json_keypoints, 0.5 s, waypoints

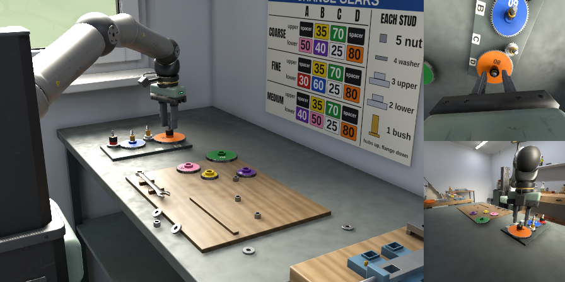R 502 -539 66, 0 0 -100, 95 33 0, 33. Base. Camera -875 54 506, 84 -45 -32, -48 -88 -1
{"arm": {"points": [501.6, -539.3, 186.1, 476.6, -547.9, 66.0, 527.0, -530.5, 66.1]}, "base": [0.0, 0.0, 0.000]}

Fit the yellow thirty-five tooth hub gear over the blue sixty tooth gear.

{"arm": {"points": [434.5, -532.8, 221.9, 407.0, -542.2, 101.9, 462.2, -523.2, 102.0]}}
